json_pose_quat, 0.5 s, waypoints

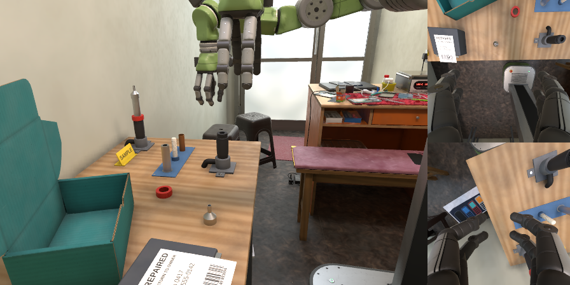R 598 -110 162, 0 1 -100, 26 97 1, 39, tips 18 -28 146, 18 27 147, -18 27 147, -18 -28 147. L 435 304 303, 0 0 -100, 0 -100 0, 126, tips 18 74 147, 18 -74 147, -18 -74 147, -18 74 147. Base. Camera 362 814 374, 23 -91 -36, -97 -23 -3
{"right": {"position": [0.598, -0.110, 0.162], "rotation": [0.001, 0.131, 0.991, 0.003], "gripper": 0.039, "thumb": [0.018, -0.028, 0.146], "index": [0.018, 0.027, 0.147], "middle": [-0.018, 0.027, 0.147], "ring": [-0.018, -0.028, 0.147]}, "left": {"position": [0.435, 0.304, 0.303], "rotation": [0.001, -1.000, 0.000, 0.000], "gripper": 0.126, "thumb": [0.018, 0.074, 0.147], "index": [0.018, -0.074, 0.147], "middle": [-0.018, -0.074, 0.147], "ring": [-0.018, 0.074, 0.147]}, "base": [0.000, 0.000, 0.000]}

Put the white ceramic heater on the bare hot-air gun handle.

{"right": {"position": [0.598, -0.109, 0.162], "rotation": [0.001, 0.131, 0.991, 0.002], "thumb": [0.018, -0.028, 0.147], "index": [0.018, 0.028, 0.147], "middle": [-0.018, 0.028, 0.147]}, "left": {"position": [0.435, 0.305, 0.302], "rotation": [0.000, -1.000, 0.000, 0.001]}, "base": [0.070, 0.121, 0.000]}
